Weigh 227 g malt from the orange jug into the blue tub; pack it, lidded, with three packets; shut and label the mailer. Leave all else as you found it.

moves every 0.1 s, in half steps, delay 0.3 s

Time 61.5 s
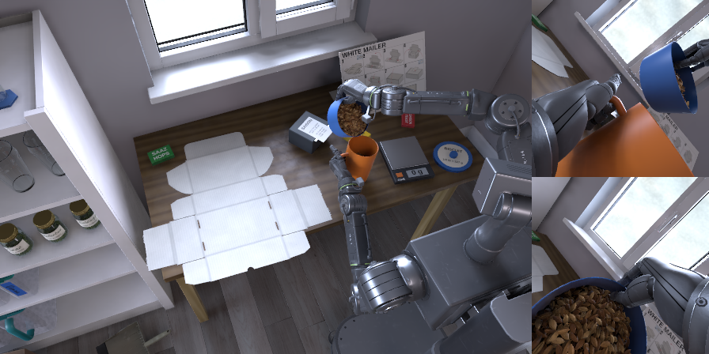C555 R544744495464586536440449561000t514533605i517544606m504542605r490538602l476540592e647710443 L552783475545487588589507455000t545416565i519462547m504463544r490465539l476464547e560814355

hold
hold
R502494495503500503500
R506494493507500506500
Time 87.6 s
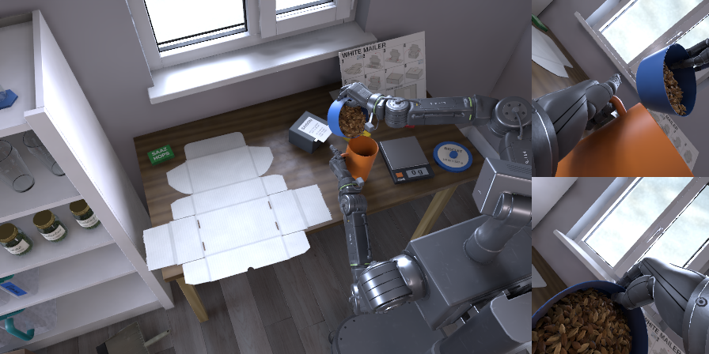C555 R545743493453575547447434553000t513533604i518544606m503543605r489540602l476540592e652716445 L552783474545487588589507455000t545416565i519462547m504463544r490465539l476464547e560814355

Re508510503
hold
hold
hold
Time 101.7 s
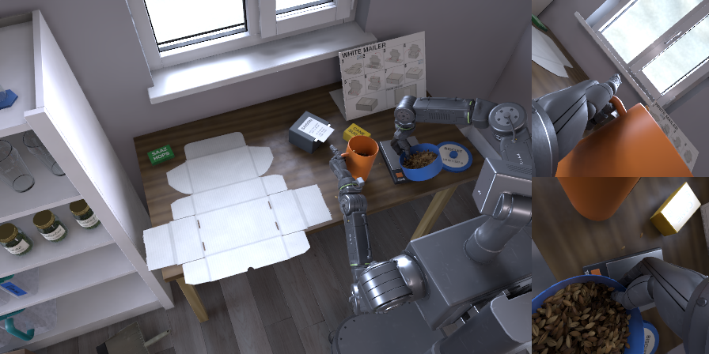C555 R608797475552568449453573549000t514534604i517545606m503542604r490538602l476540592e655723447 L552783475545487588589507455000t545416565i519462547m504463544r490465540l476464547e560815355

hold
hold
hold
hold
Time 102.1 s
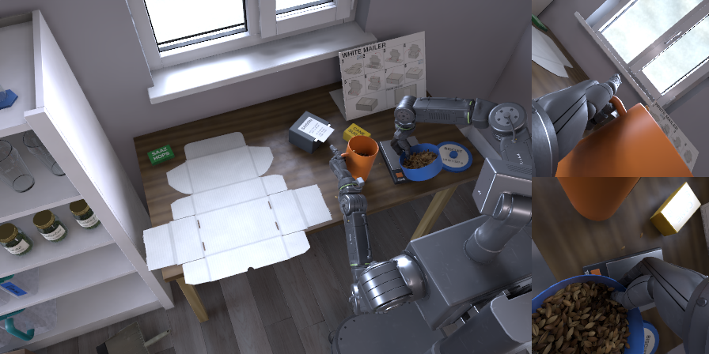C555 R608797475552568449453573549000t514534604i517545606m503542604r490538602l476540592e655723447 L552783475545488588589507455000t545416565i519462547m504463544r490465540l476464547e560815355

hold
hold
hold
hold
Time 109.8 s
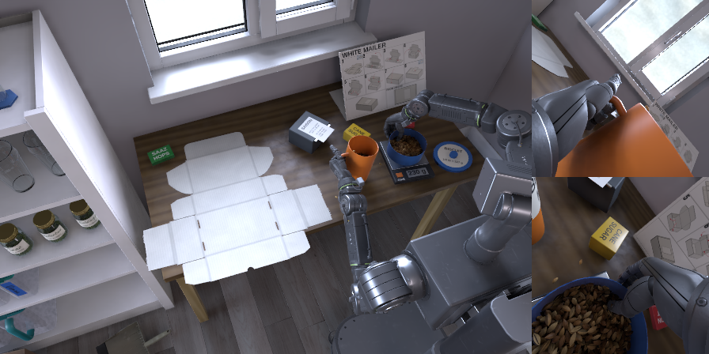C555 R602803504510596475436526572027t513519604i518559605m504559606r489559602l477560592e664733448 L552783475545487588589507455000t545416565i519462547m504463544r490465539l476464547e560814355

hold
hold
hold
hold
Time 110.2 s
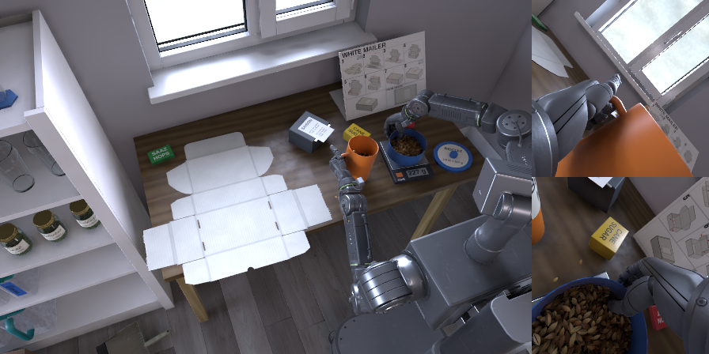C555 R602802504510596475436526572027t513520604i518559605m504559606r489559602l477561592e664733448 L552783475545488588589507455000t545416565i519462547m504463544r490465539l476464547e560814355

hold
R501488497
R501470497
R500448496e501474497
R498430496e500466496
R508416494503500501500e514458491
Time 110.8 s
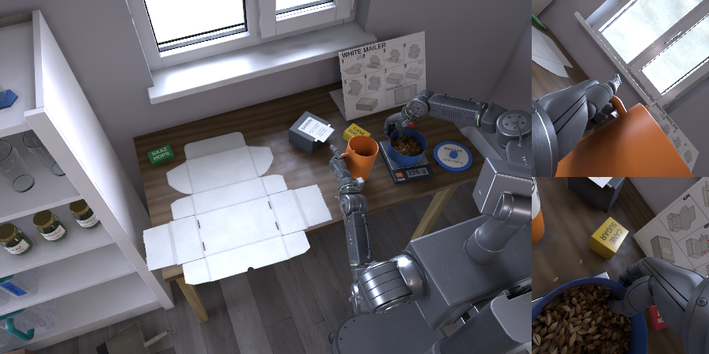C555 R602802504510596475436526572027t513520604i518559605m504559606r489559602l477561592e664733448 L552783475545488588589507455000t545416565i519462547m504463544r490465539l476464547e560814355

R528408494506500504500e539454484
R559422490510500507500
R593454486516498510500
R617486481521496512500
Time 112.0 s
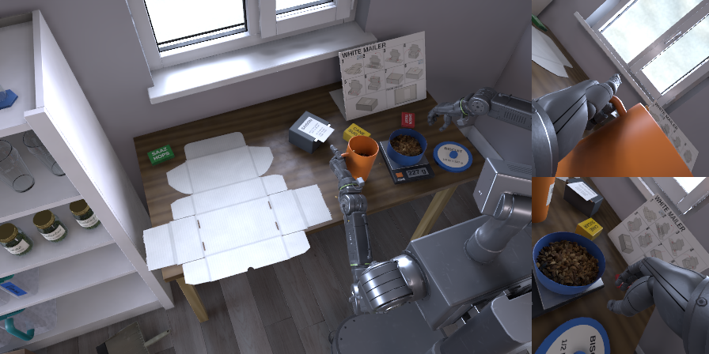C555 R638785500497600498432499573027t513520604i518559605m504559606r489559602l477561592e704727429 L552783474545487588589507455000t545416565i519462547m504463544r490465540l476464547e559815355

R532502492
R511500495
hold
hold
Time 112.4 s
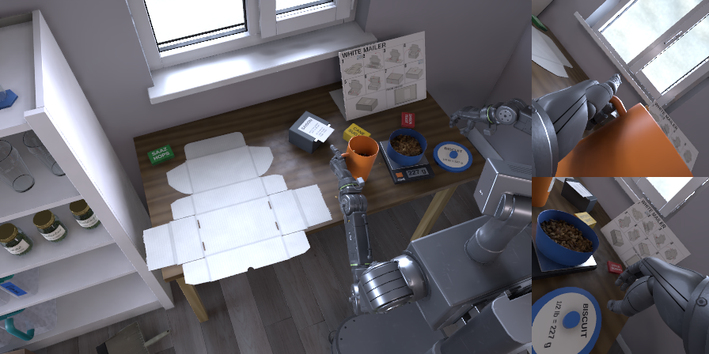C555 R655786498491599510432487572027t513520604i518559605m504559606r489559602l477561592e716735417 L552782474545487588589507455000t545416565i519462547m504463544r490465539l476464547e559815355

L499466498e478498510
L501436502e448494526
L506406517503506501500e416482552
L511398539503516505500
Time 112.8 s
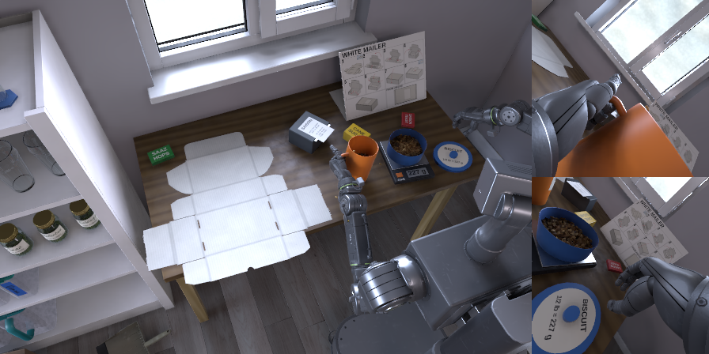C555 R656786498491599510431486571027t513520604i518559605m504559606r489559602l477561592e717735416 L552783475545488588589507455000t545416565i519462547m504463544r490465539l476464547e559815355

L521410570506528513500
L528434593508536516500
L533462608509542520500
L533482608508542523500l500500499
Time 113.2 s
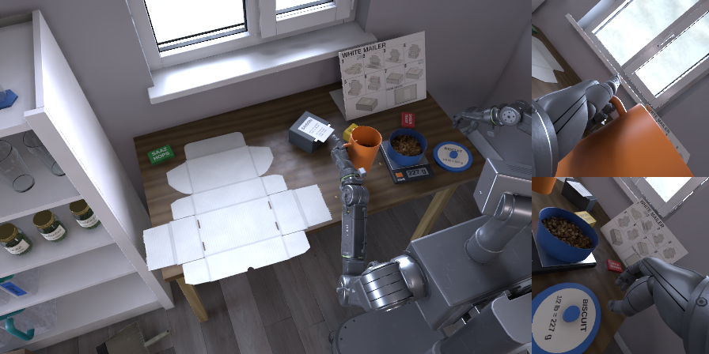C555 R656786498491599510431486571027t513520604i518559605m504559606r489559602l477561592e717735416 L553770478548487587588509452000t545416565i519462547m504463544r490465539l476464547e548812362

L532492593508536527500
L535498570508528532500
L537498538507518539500
L543500513507510543500
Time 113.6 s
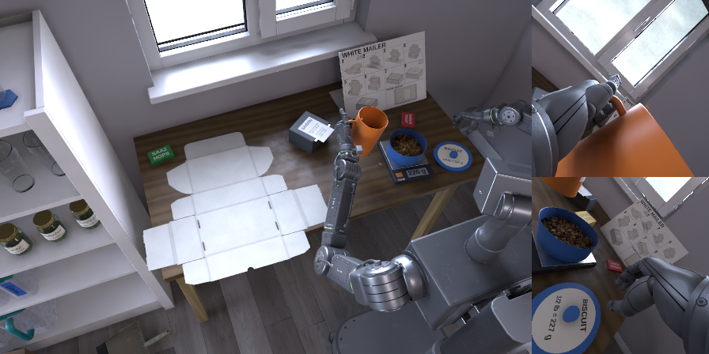C555 R656786498491599510431486571027t513520604i518559605m504559606r489559602l477561592e717735416 L560762495568490573573521435000t545416565i519462547m504463544r490465539l476464546e532799380

L546498494507504548500
L548498489508502549500
L547496487508500549500
L545498488508500549500
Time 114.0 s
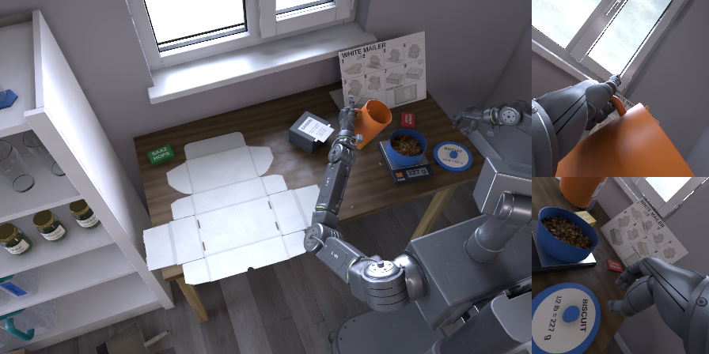C555 R656786498491599510431486571027t513520604i518559605m504559606r489559602l477561592e717735416 L567762504578502563558538428000t545416565i519462547m504463544r490465539l476464546e526788390

L545496488509500549500
L545496488509502549500
L547496487508502549500
L547494487508500549500
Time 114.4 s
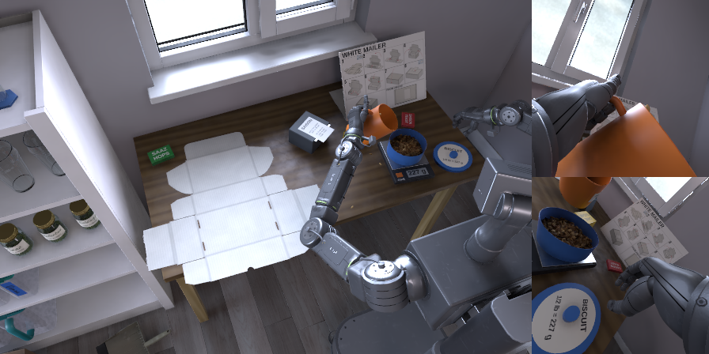C555 R656786498491599510431486571027t513520604i518559605m504559606r489559602l477561592e717735416 L575763503574521563544556430000t545416565i519462547m504463544r490465539l476464546e524783392

L547496487508500549500
L547496487509500549500
L547496487509500549500e494438529
L543496489508500545500e497438528
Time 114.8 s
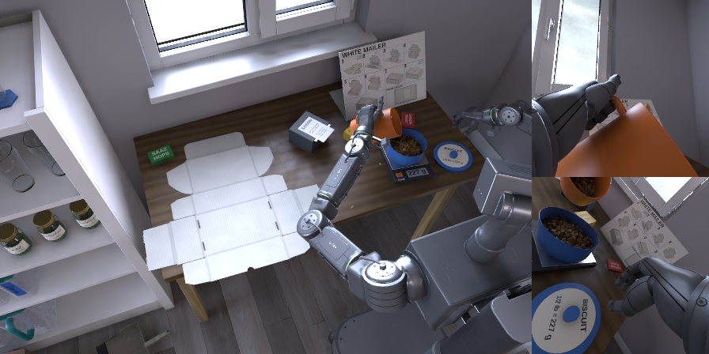C555 R656786498491599510431486571027t513520604i518559605m504559606r489559602l477561592e717735416 L583763501566539565525570433000t545416565i519462547m504463544r490465539l476464546e521777395

L529496491504500531500
L513498494501502517500
hold
hold
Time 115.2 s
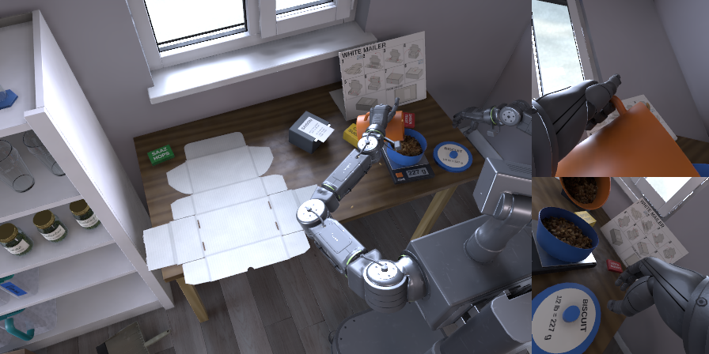C555 R656786498491599510431486571027t513520604i518559605m504559606r489559602l477561592e717735416 L591764500553552568505578437000t545416565i519462547m504463544r490465539l476464546e520769399

hold
L498496496499500503500
hold
hold
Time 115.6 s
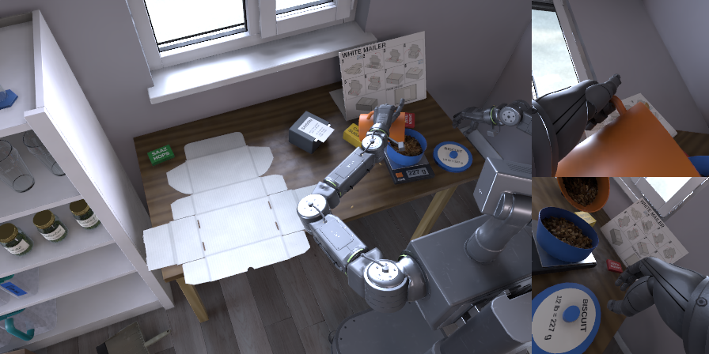C555 R656786498491599510431486571027t513520604i518559605m504559606r489559602l477561592e717735416 L593764499549555568499578438000t545416565i519462547m504463544r490465539l476464546e520766400

hold
hold
hold
hold
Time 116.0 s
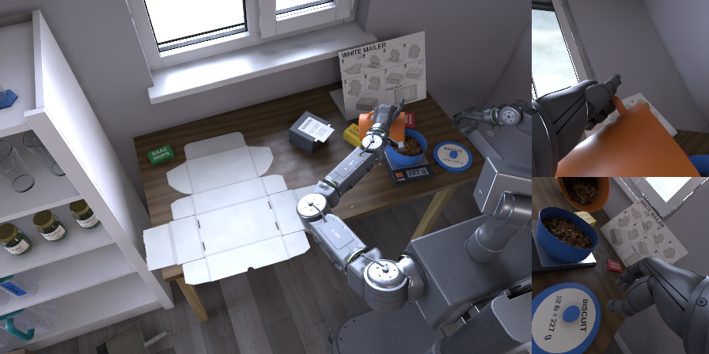C555 R656786498491599510431486571027t513520604i518559605m504559606r489559602l477561592e717735416 L593764499549555567498578437000t545416565i519462547m504463544r490465539l476464546e520765400

hold
hold
L515496495514496520500
L531496495526494537500
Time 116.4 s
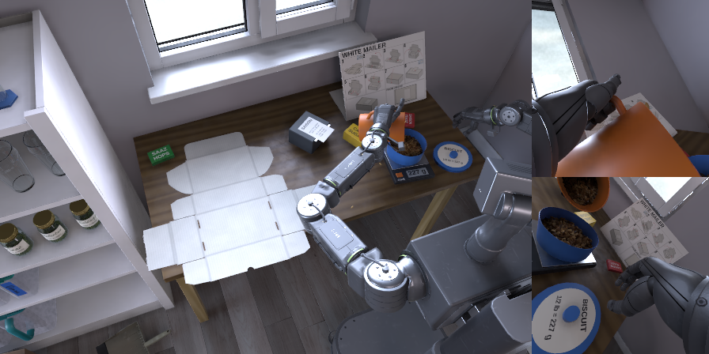C555 R656786498491599510431486571027t513520604i518559605m504559606r489559602l477561592e717735416 L593764499549555567498578437000t545416565i519462547m504463544r490465539l476464546e520765400

L543496493526496545500
L540496492518498543500
L525494493509500529500
L508494494
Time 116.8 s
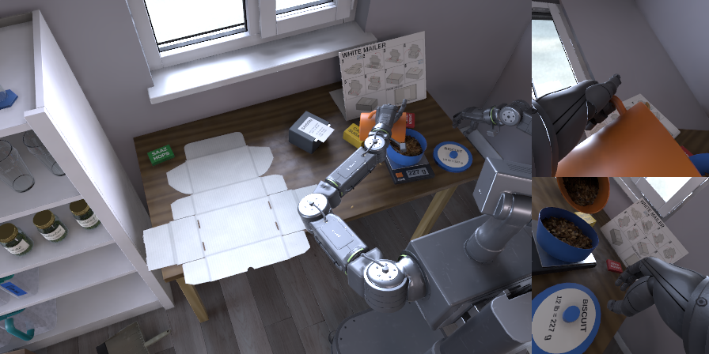C555 R656786498491599510431486571027t513520604i518559605m504559606r489559602l477561592e717735416 L595764499543555572492581442000t545416565i519462547m504463544r490465539l476464546e522766401

L486496498498500492500
L470498501494500474500
L460500503491500462500
L458500504493500461500
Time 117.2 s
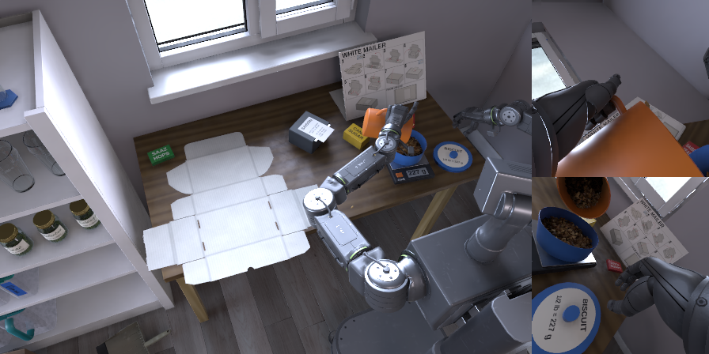C555 R656786498491599510431486571027t513520604i518559605m504559606r489559602l477561592e717735416 L600764499532556577477583449000t545416565i519462547m504463544r490465539l476465546e524763403

L470500503494500474500
hold
hold
L498498496500500500500
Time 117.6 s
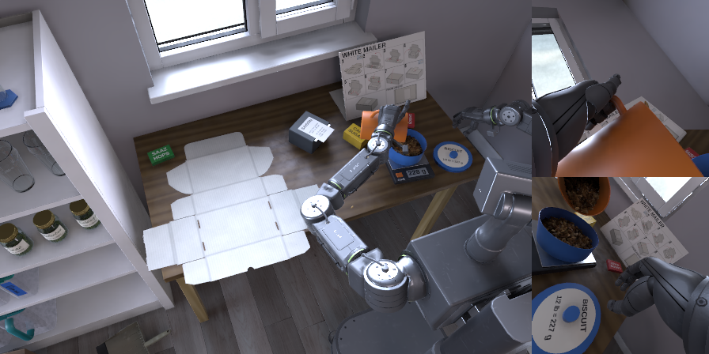C555 R656786498491599510431486571027t513520604i518559605m504559606r489559602l477561592e717735416 L595764500542552574493584446000t545416565i519462547m504463544r490465539l476465546e523769400

hold
hold
hold
L498496496
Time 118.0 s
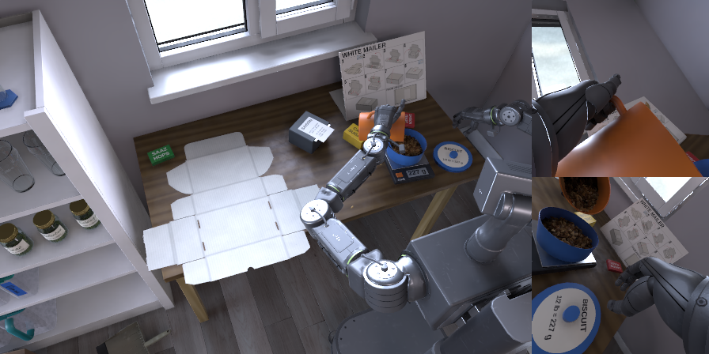C555 R656786498491599510431486571027t513520604i518559605m504559606r489559602l477561592e717735416 L593764500545550574498583445000t545416565i519462547m504463544r490465539l476465546e523772399

Le499496503
hold
hold
L503496497502500504500e502492504
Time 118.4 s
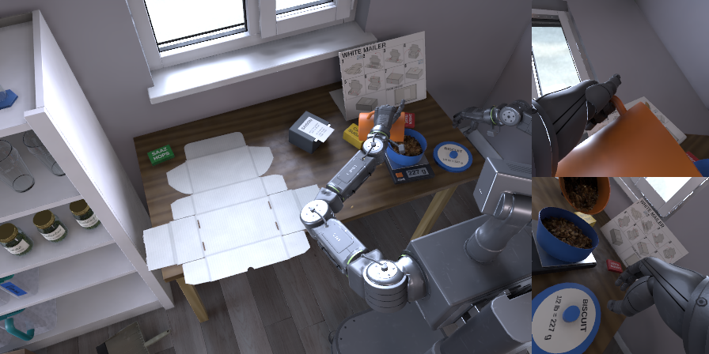C555 R656786498491599510431486571027t513520604i518559605m504559606r489559602l477561592e717735416 L593764500545550574498583445000t545416565i519462547m504463544r490465539l476465546e523772399

L523494494510498526500e507474515
L548490489518498549500e513452527
L556490487518500558500e516440534
L546492490511500548500e513446527
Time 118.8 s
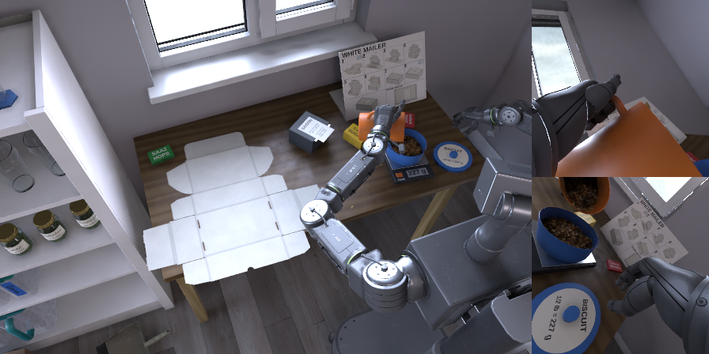C555 R656786498491599510431486571027t513520604i518559605m504559606r489559602l477561592e717735416 L593764500545550574497584445000t545416565i519462547m504463544r490465539l476465546e523772399

L513496494504500518500e503476512
L482496499499500487500e497512495
L463498502494500468500e494538483
L458498504492500464500e497544479
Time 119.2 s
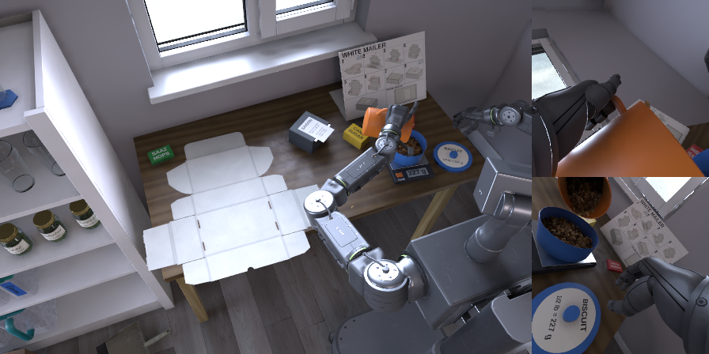C555 R656786498491599510431486571027t513520604i518559605m504559606r489559602l477561592e717735416 L601763499530553579475584453000t545416565i519462547m504463544r490465539l476465546e525764403

L470500501494500474500e500534485
Le501516493
hold
L498496496500500500500
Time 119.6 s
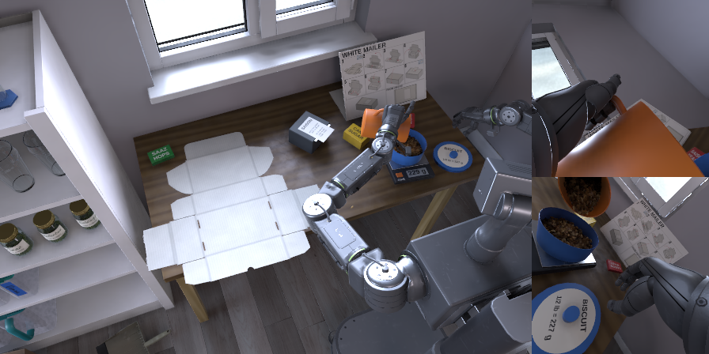C555 R656786498491599510431486571027t513520604i518559605m504559606r489559602l477561592e717735416 L597763500537551578485586451000t545416565i519462547m504463544r490465539l476465546e524768401

hold
hold
hold
hold
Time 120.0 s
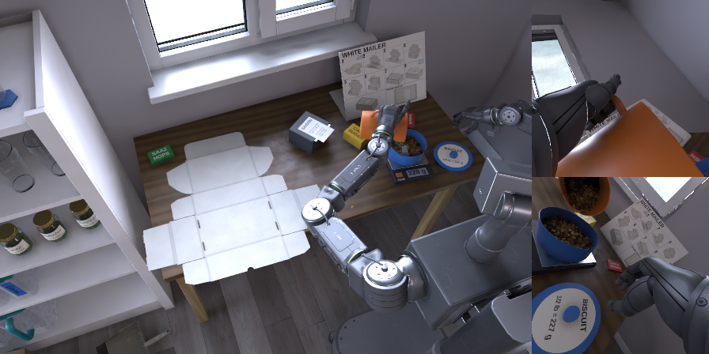C555 R656786498491599510431486571027t513520604i518559605m504559606r489559602l477561592e717735416 L595763500540549577490586450000t545416565i519462547m504463544r490465539l476465546e524771400

hold
hold
L519494493503500521500
L540494490508500540500e506444526
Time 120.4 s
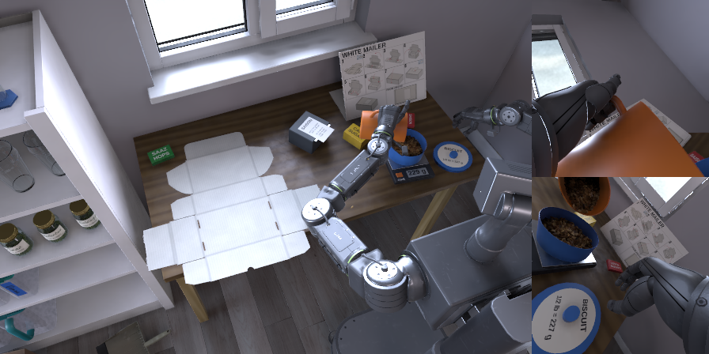C555 R656786498491599510431486571027t513520604i518559605m504559606r489559602l477561592e717735416 L595763500540549577490586450000t545416565i519462547m504463544r490465539l476465546e524771400

L550494488509500549500e510434531
L541498488507500543500e510440526
L510498493500500515500e502474510
L482496499497500488500e495512494
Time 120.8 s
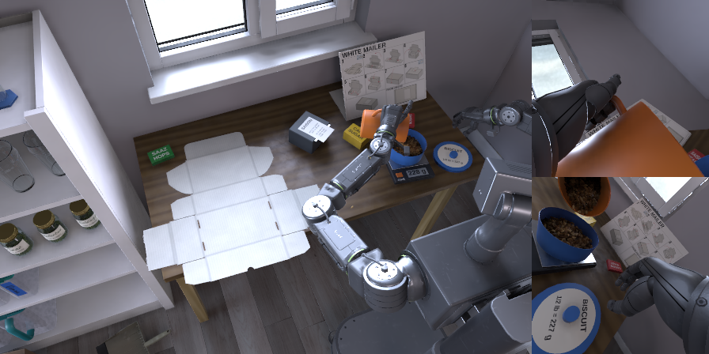C555 R656786498491599510431486571027t513520604i518559605m504559606r489559602l477561592e717735416 L598763500535551578483586452000t545416565i519462547m504463544r490465539l476465546e524768402

L462498504494500468500e492538484
L460500503492500464500e495546480
L470500503494500474500e498532486
L484498499e501516493
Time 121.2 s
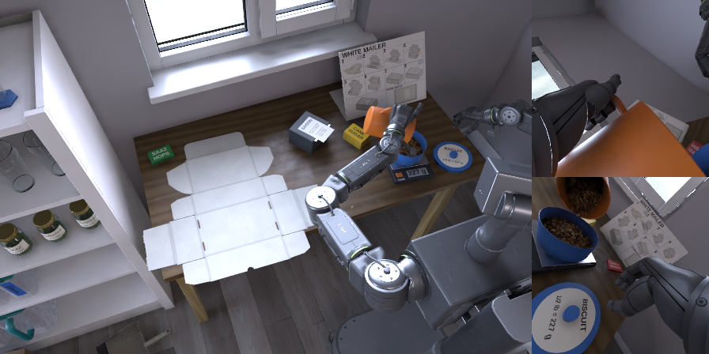C555 R656786498491599510431486571027t513520604i518559605m504559606r489559602l477561592e717735416 L602763499528554579472584453000t545416565i519462547m504463544r490465539l476465546e525763404

Le502504499
hold
hold
hold
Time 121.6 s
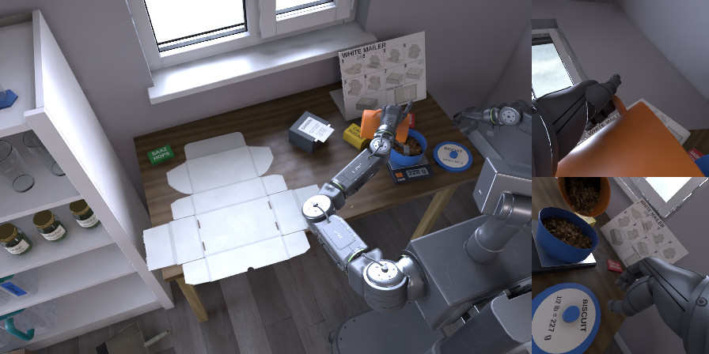C555 R656786498491599510431486571027t513520604i518559605m504559606r489559602l477561592e717735416 L596763500538551578486586450000t545416565i519462547m504463544r490465539l476465546e524769401

hold
hold
hold
L519494493507500521500e506478513
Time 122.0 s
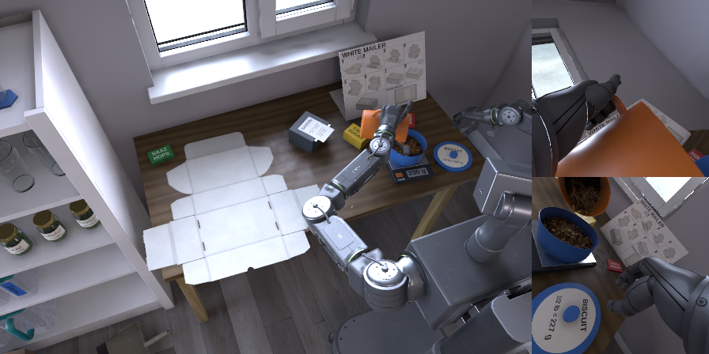C555 R656786498491599510431486571027t513520604i518559605m504559606r489559602l477561592e717735416 L596763500538551578487586450000t545416565i519462547m504463544r490465539l476465546e524769401

L538492491514500540500e513460523
L548492489516500550500e515446528
L540496490511500543500e514448525
L511496495503500516500e504478509
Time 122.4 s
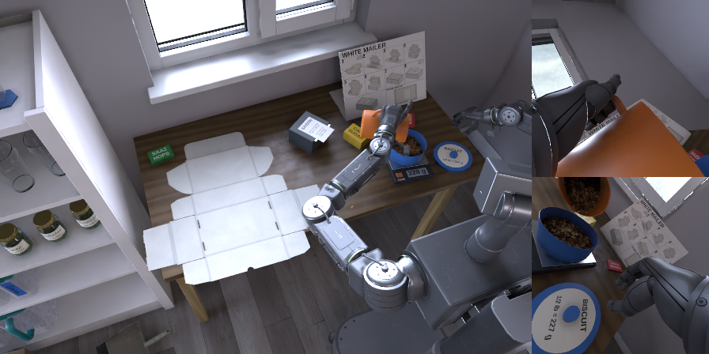C555 R656786498491599510431486571027t513520604i518559605m504559606r489559602l477561592e717735416 L597763500537551578485586451000t545416565i519462547m504463544r490465539l476465546e524769401

L482496499496500486500e495512494
L461498502494500468500e492540482
L460498503494500463500e495546480
L470498503494500474500e500534485
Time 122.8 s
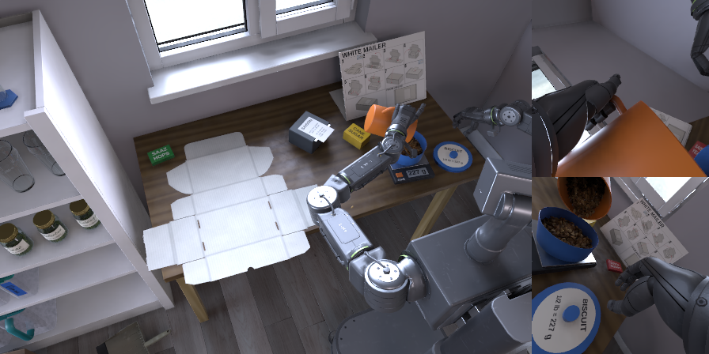C555 R657786498491599510431486571027t513520604i518559605m504559606r489559602l477561592e717735416 L604763499525552582465584458000t545416565i519462547m504463544r490465539l476465546e526762405

Le501516493
Le502504499
Le501498502
Le501496502
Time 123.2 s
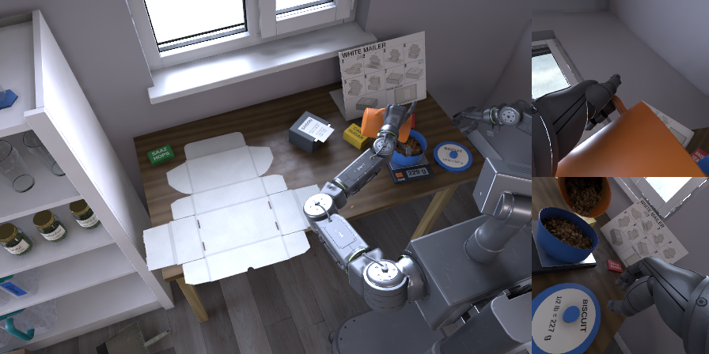C555 R656786498491599510431486571027t513520604i518559605m504559606r489559602l477561592e717735416 L598763500534549580481587454000t545416565i519462547m504463544r490465539l476465546e525769402

Le501496502
Le501496502
Le501496502
L508496494503500512500e502484508
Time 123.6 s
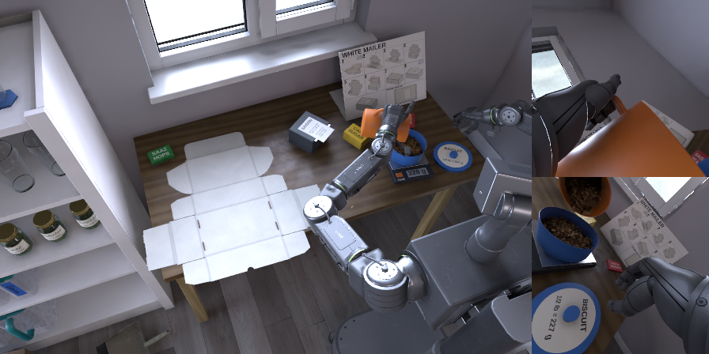C555 R656786498491599510431486571027t513520604i518559605m504559606r489559602l477561592e717735416 L597763500535549580483587454000t545416565i519462547m504463544r490465539l476465546e525770401

L526494490508500527500e504462518
L541494488510502541500e507444525
L545494488510502546500e513438529
L529496491505500529500e508458518
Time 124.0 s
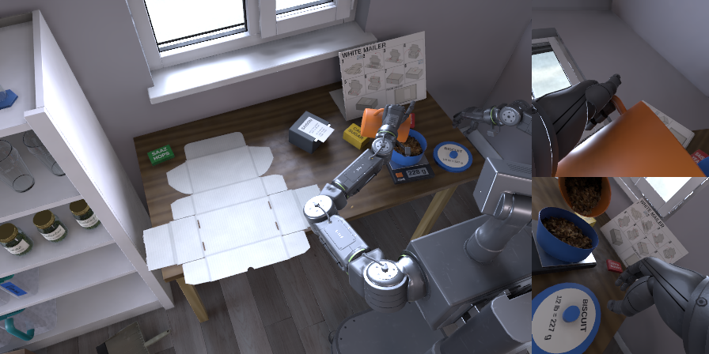C555 R656786498491599510431486571027t513520604i518559605m504559606r489559602l477561592e717735416 L598763500534549580481587455000t545416565i519462547m504463544r490465539l476465546e525769401

L497496497498500501500e501496502
L470496503494500477500e494528487
L456496505492500464500e493546479
L463498502494500468500e496542482
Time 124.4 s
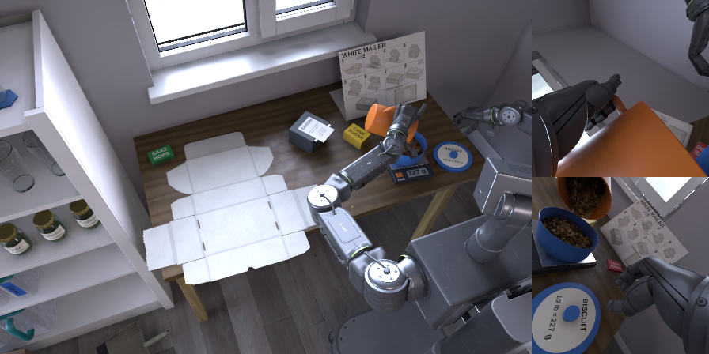C555 R656786498491599510431486571027t513520604i518559605m504559606r489559602l477561592e717735416 L605762499524551583463583459000t545416565i519462547m504463544r490465539l476465546e527761405

L478498499497500479500e499526489
Le501510497
hold
hold
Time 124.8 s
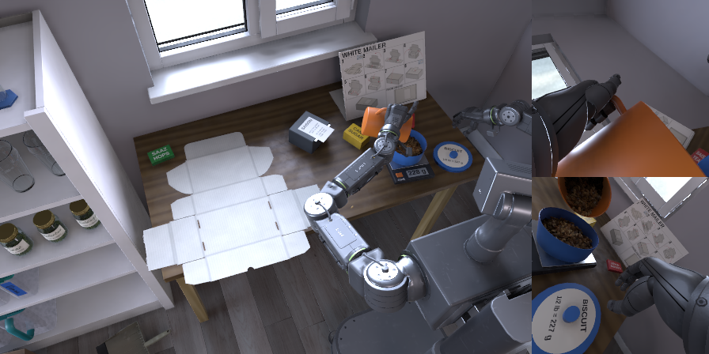C555 R656786498491599510431486571027t513520604i518559605m504559606r489559602l477561592e717735416 L599762500533549581479587456000t545416565i519462547m504463544r490465539l476465546e525767402

hold
hold
hold
hold
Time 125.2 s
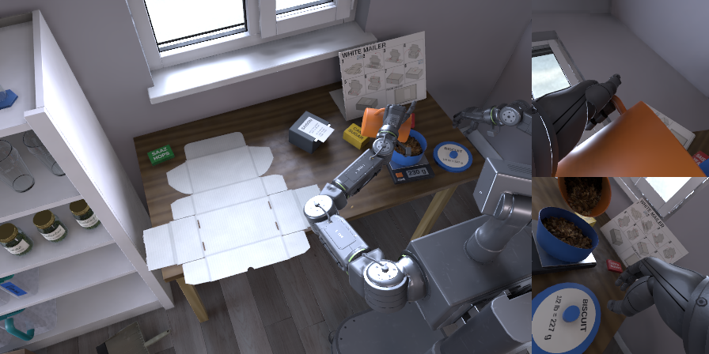C555 R656786498491599510431486571027t513520604i518559605m504559606r489559602l477561592e717735416 L598762500535548581481588456000t545416565i519462547m504463544r490465539l476465546e525769401

hold
hold
hold
hold
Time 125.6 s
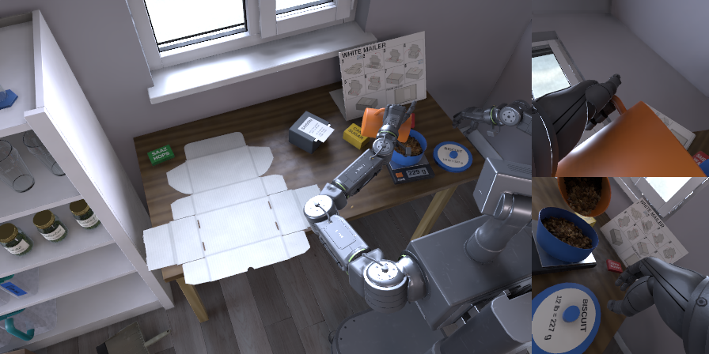C555 R656786498491599510431486571027t513520604i518559605m504559606r489559602l477561592e717735416 L598762500535548581481588456000t545416565i519462547m504463544r490465539l476465546e525769401

L517496494505500520500
L535496490511500537500e510458522
L548496489512500545500e514444526
L541496490510500540500e513446523
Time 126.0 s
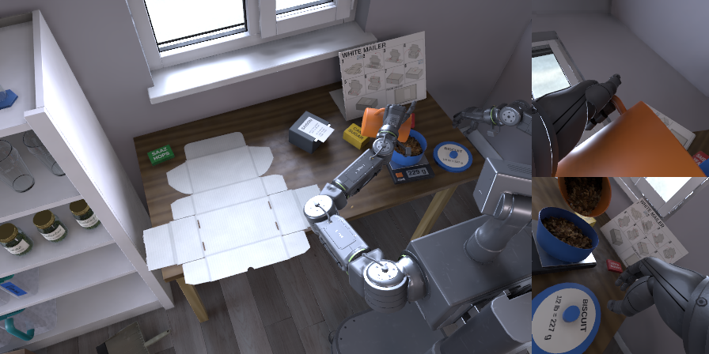C555 R656786498491599510431486571027t513520604i518559605m504559606r489559602l477561592e717735416 L598762500534548581481588456000t545416565i519462547m504463544r490465539l476465546e525769401

L511496495502500514500e504476509
L482496499496500486500e494514492
L461496502492500468500e492540482
L458498504492500464500e493546479
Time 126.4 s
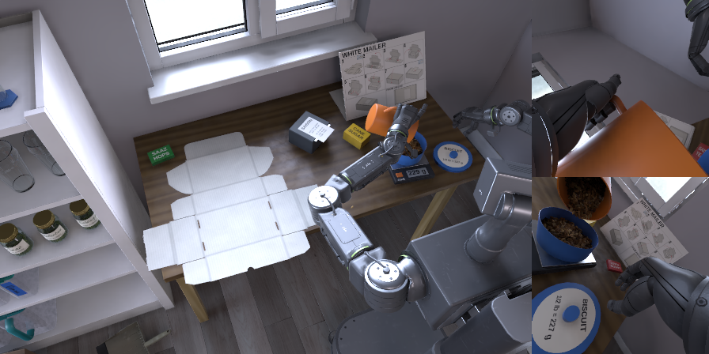C555 R656786498491599510431486571027t513520604i518559605m504559606r489559602l477561592e717735416 L605762499523549584461584461000t545416565i519462547m504463544r490465539l476465546e527762405

L470498501494500474500e498534486
L484498499e501518493
Le502504499
Le501498502
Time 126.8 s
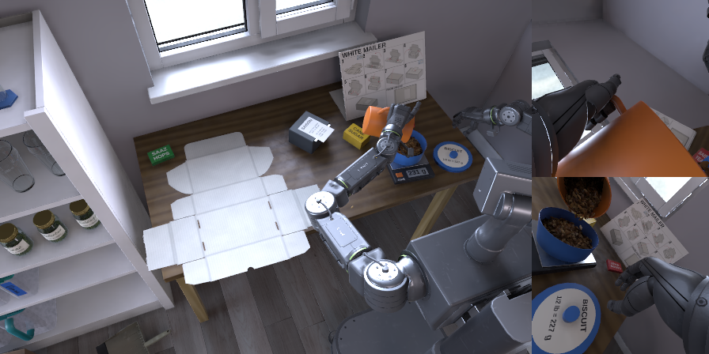C555 R656786498491599510431486571027t513520604i518559605m504559606r489559602l477561592e717735416 L600762500531548582476587458000t545416565i519462547m504463544r490465539l476465546e526767403

Le502496504
Le502496504
Le502496504
Le502496504
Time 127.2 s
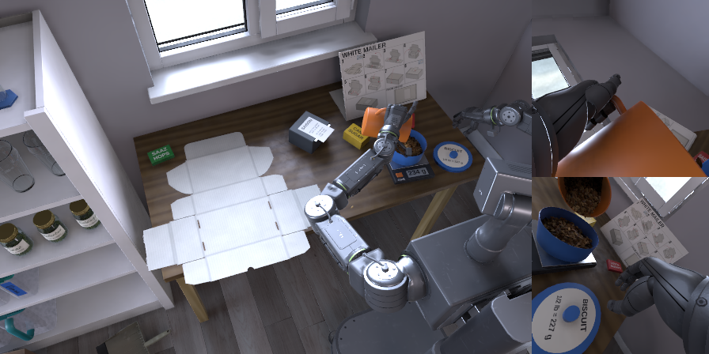C555 R656786498491599510431486571027t513520604i518559605m504559606r489559602l477561592e717735416 L599762500533547581479588457000t545416565i519462547m504463544r490465539l476465546e526769402

Le502494504
hold
hold
hold
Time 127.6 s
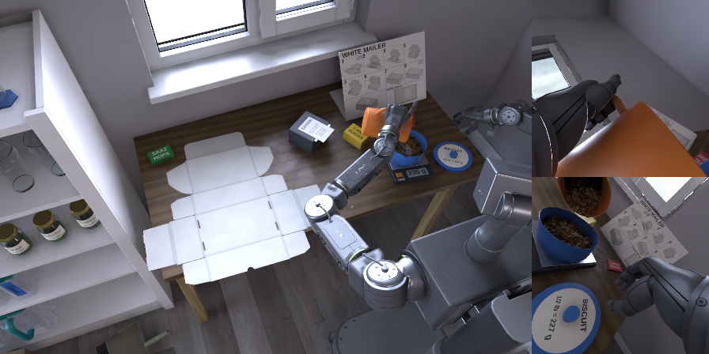C555 R656786498491599510431486571027t513520604i518559605m504559606r489559602l477561592e717735416 L599762500533547582479588457000t545416565i519462547m504463544r490465539l476465546e526769402

L517498494504500518500
L533498491507500534500e507454521
L543496489509500542500e511438528
L537496489507500539500e511444524
L510496493502500514500e502474510
